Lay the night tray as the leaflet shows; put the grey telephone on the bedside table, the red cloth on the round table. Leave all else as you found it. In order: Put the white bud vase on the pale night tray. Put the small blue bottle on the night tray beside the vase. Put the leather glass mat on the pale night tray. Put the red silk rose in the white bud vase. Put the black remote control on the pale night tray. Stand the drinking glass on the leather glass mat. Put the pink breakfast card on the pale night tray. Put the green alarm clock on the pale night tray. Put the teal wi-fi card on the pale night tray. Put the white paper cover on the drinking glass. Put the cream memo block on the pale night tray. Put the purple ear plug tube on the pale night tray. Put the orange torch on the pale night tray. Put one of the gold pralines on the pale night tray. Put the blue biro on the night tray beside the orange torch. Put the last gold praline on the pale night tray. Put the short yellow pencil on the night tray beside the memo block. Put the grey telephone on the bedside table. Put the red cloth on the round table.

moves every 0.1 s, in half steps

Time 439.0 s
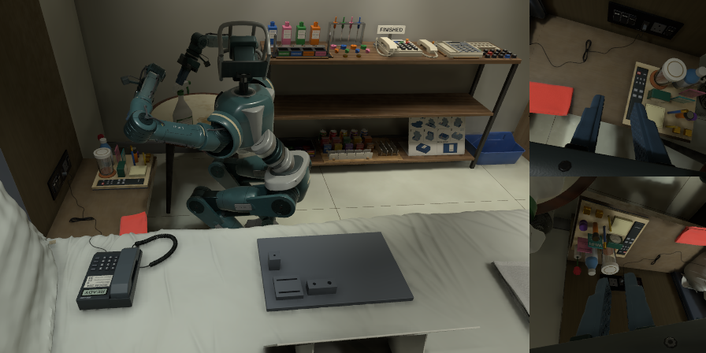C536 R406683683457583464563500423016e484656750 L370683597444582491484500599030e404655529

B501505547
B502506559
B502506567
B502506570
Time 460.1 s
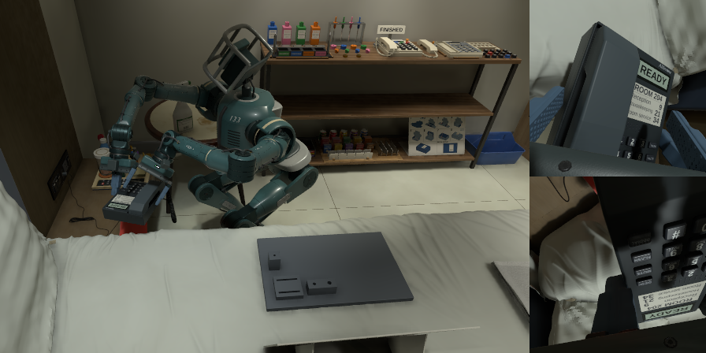C536 R376719519492583445598497482000e382662626 L400711510452570448414450512110e487667495

R490510563499522496500e490472555 L442502557502532509500
R490510563499522496500e493474552 L442500561502532511500
R491508561499524496500 L442498561502532511500
R491508559497524495500 L441500563502532509500
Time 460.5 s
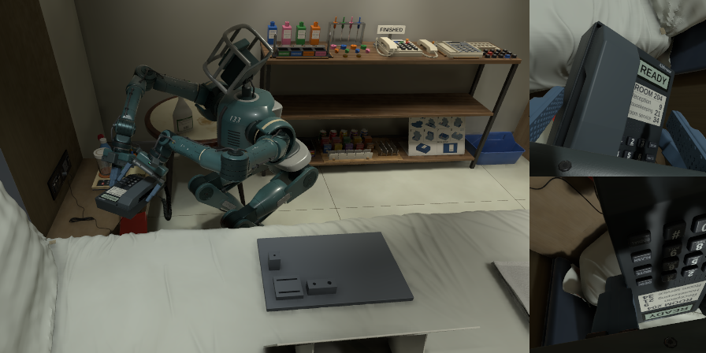C536 R368722536480583448592497460000e380656637 L390713521442571460419451531110e481668497

R491508558497524495500 L443500563504532509500
R493508558497524495500e499482541 L443500565504532509500e472510516
R494508556497524495500 L442500567504532509500e469506518
R492508554497524495500e493504543 L442500569504534509500
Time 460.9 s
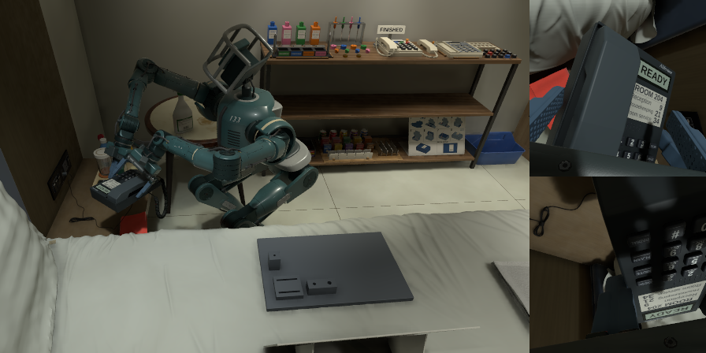C536 R362724551469583453581497441000e380653647 L380716531435571472426451547110e475670501

R492510554497524495500e488516544 L443500571506534510500
R493514552497522495500e488520544 L445504574506534510500
R493520552497522495500e488526544 L444512576508534510500
R493530550495524497500e489528541 L444526576508534508500
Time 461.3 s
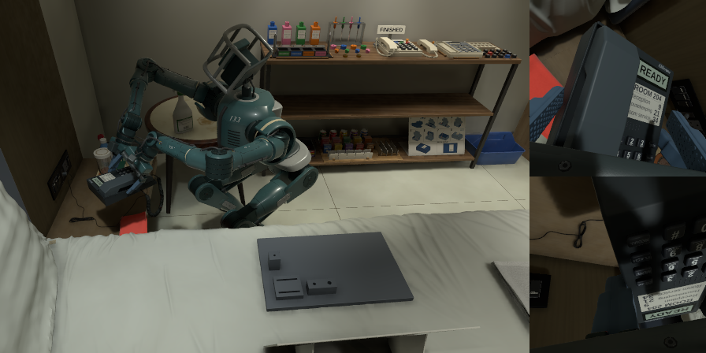C536 R356728565461583461567497426000e377657657 L370719542431571487438451561110e468672505

R494538548495524497500e491528533 L446534578508532508500
R492550547495522497500e487544532 L449542581508534508500
R490556545497522497500e485552530 L449548583508534508500
R490558545497524497500e491540525 L449552585509534506500
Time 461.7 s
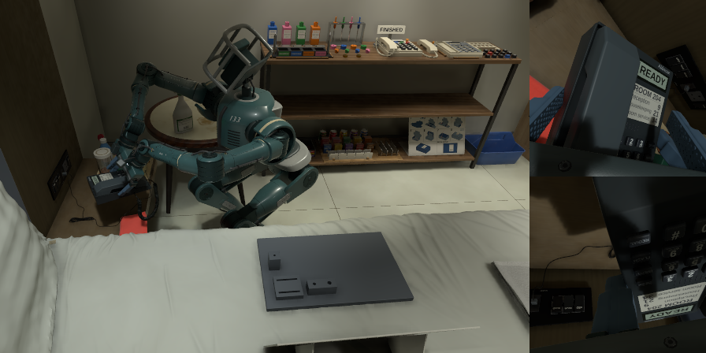C536 R351739579453583470551497414000e375665665 L361729553429571501452451573110e461679510

R491556543495524497500e493544523 L451552585509534506500
R491556541494522499500e492554525 L454550588511534506500
R489558541494522499500e495546523 L454552590511534506500
R489556541494524499500 L456552591511534505500
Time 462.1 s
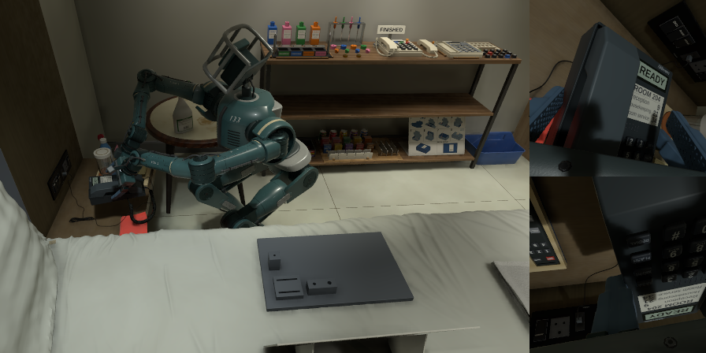C536 R347752592448583480532497405000e374675671 L351742564431571516468451581110e453688519

R488554538494524499500 L456552591511534505500
R489548530494520499500e499542514 L461544586511530505500
R491540523494516501500e499538512 L468538579511526505500
R494526509494510501500e500524510 L479524569511520505500
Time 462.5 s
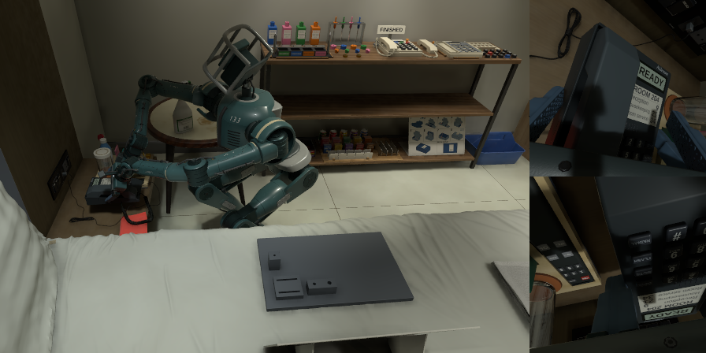C536 R344764603445583491513498401000e374683674 L343754574436571528484451586110e447700532

R497514497494504501500 L487514559509514504500
R499504487494500501500 L494504548
hold
L504492538512506501500
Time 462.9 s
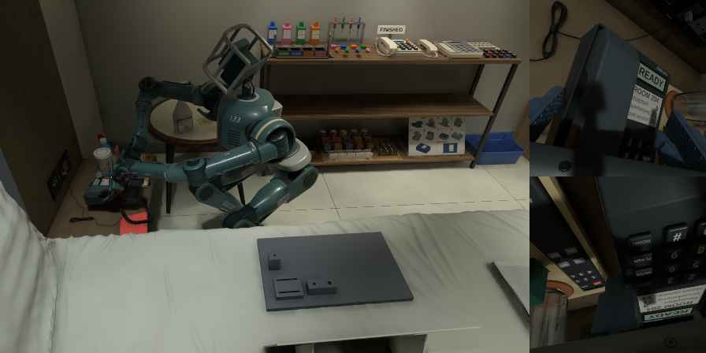C536 R343767606445583493509498400000e374685675 L340757577436571531488452587110e445703537

hold
hold
R502502480 L502504539
R501514484 L501516543
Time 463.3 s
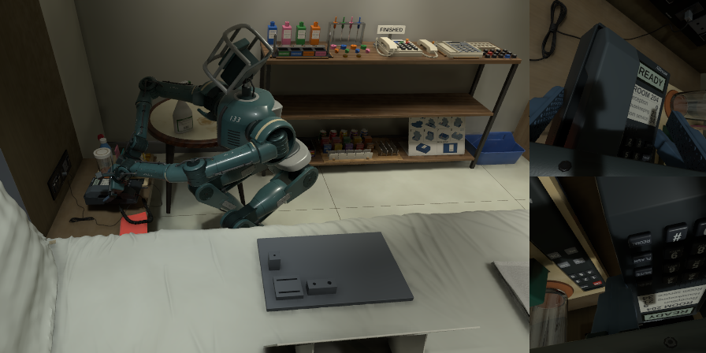C536 R343767606445583493509498400000e374685675 L340757577437571531488451587110e445703537

R499528485 L500530545
R497534485494496501500 L500534545
R500534482 L503534544
R503528478 L504528540
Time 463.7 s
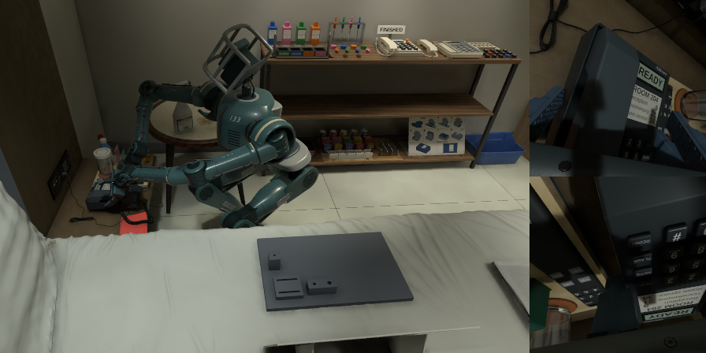C536 R342776607445583494508498400000e373689674 L340766579437571532488451586110e445709542

R503520476 L504520538
R503512476 L504514538
R501504476e498500491 L502506537
R501506476e497498487 L502504537
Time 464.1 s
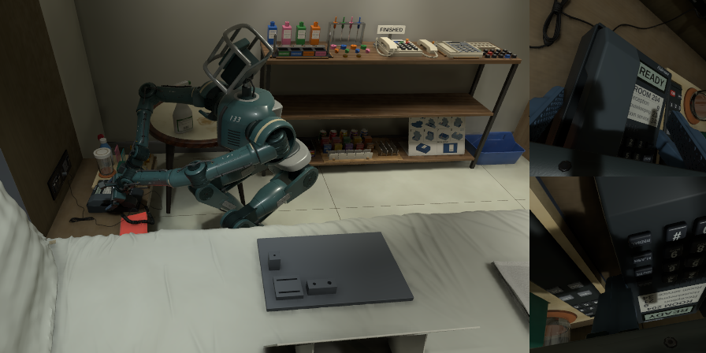C536 R343779607445583493508497400000e373691673 L340770578437571531488451587110e445712545

hold
R503508478
hold
hold
R502508482 L504496536
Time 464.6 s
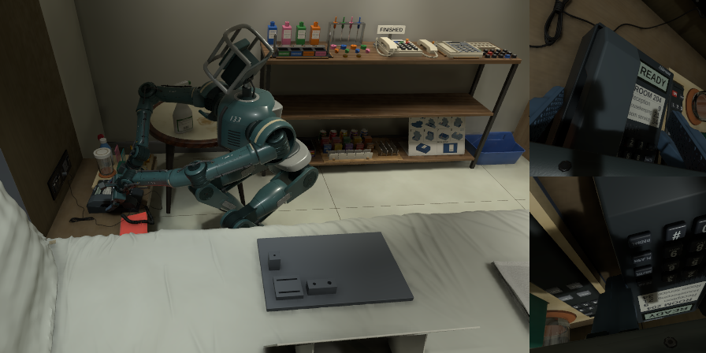C536 R343779607444583493508497400000e373691672 L340771578437571531488452587110e445712546

R501506486 L503496531
R500506492 L505494526
R500504500 L504492519
R499496504 L505486513
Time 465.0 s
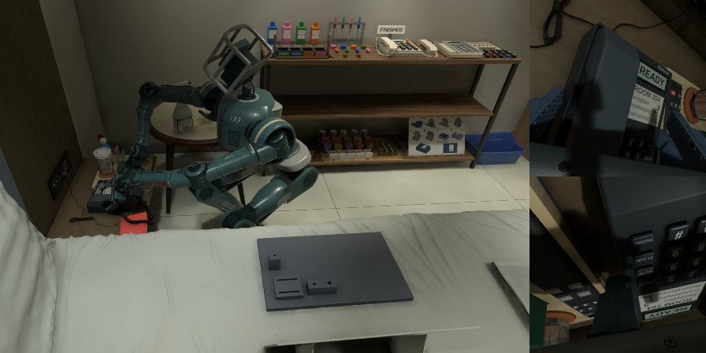C536 R342779607444583491510496401000e373691674 L340770578437570533489450586110e445712544

R498484508 L505478507
R499462504 L502462498
R500446502 L503446497e501468467
R503440495500498498500 L507436495e501454459
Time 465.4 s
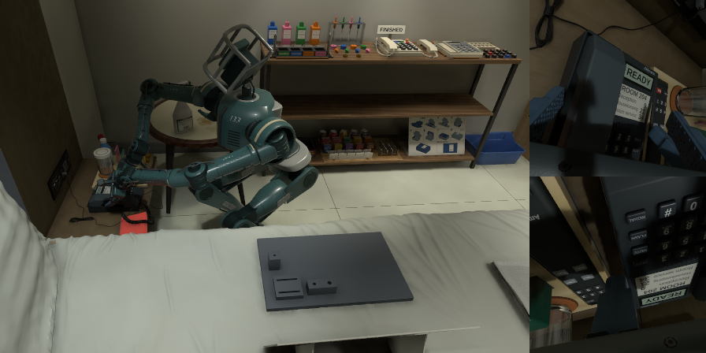C536 R342772609445583490511495401000e374688678 L341763579437569536490447584110e446709540

R507440487500496498500 L514428493498502500500
R506462489 L528424484496502501500
R501488496 L542426475491504502500
L557430463489506502500
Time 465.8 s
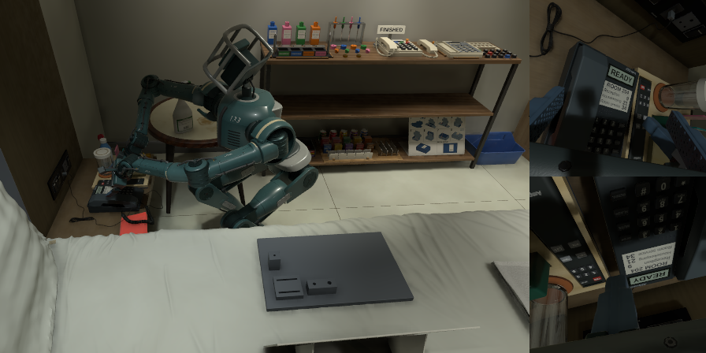C536 R343764607446583489512495401000e375684680 L346747576437569534492450586110e449697527

R500500500 L568434460487506501500
Re500502500 L575436457487506501500e551434427
R503498497 L575436457485506501500
R510490472503494497500e493484476 L575434455485506501500
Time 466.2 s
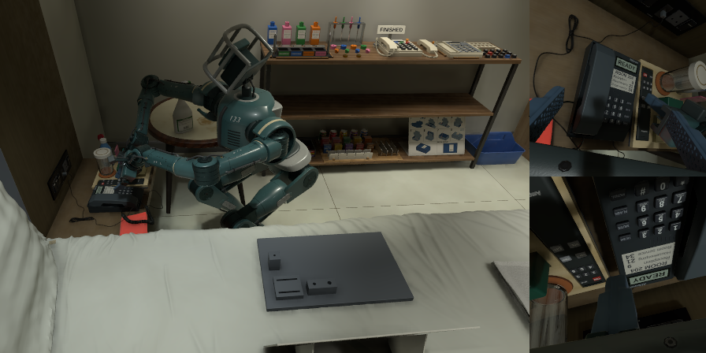C536 R343764606446583489512495401000e375684680 L361732567437571530496458591110e459683511

R523484442506486493500 L575436457485506501500
R535488416506480491500 L573434457487506501500
R540502402506478489500 L573434457487508501500
R544508395506476489500e490496406 L573434457485508501500e570456462
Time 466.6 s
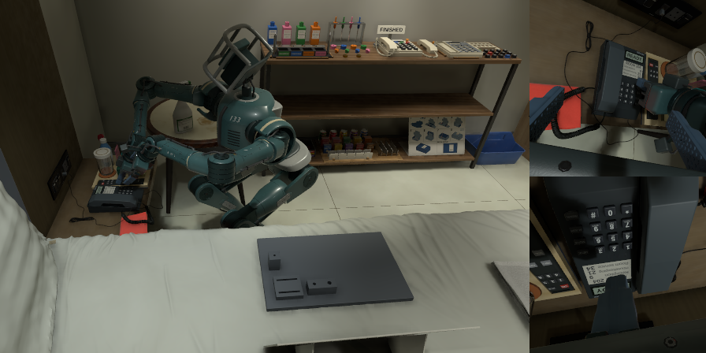C536 R350762590453587486525498403000e372682666 L377718558437573526501467595110e473673501

R544508395506476489500e495496403 L573434457485506503500e572454469
R543506397506476489500e502500408 L573434457485506503500
R545508397506476489500e507506411 L573434455485506501500
R545508397506476489500e513508411 L573432457485506501500
